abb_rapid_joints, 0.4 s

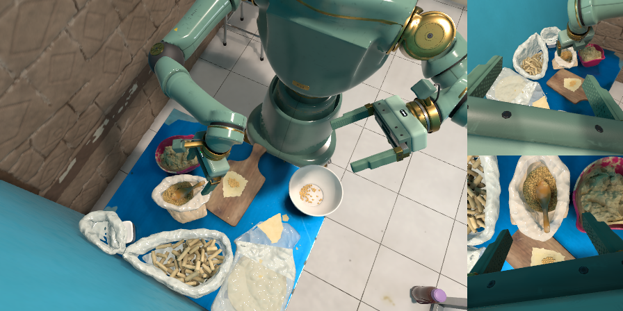R joints 92 17 -71 90 107 -143 -25, 613 -113 142, 34 -27 -90, -62 -79 0, 96. L joints 62 63 -13 140 -116 71 -24, 477 173 357, 64 -69 -33, -76 -52 -39, 110. Torso joints 197. Camera 789 111 902, -32 -20 -93, -47 88 -3
T_ROB_R: MoveAbsJ [92.2,17.3,-71.2,89.8,106.9,-142.8,-25.1], vmax, fine, tool0;
T_ROB_R: g_MoveTo 96.0;
T_ROB_L: MoveAbsJ [62.2,63.5,-13.2,139.6,-116.3,70.9,-23.6], vmax, fine, tool0;
T_ROB_L: g_MoveTo 110.0;
Set_torso [196.7];

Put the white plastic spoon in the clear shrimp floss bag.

T_ROB_R: MoveAbsJ [104.2,16.2,-85.7,96.6,112.6,-140.4,-13.9], vmax, fine, tool0;
T_ROB_R: g_MoveTo 109.9;
T_ROB_L: MoveAbsJ [62.3,63.4,-13.3,139.6,-116.4,71.0,-23.6], vmax, fine, tool0;
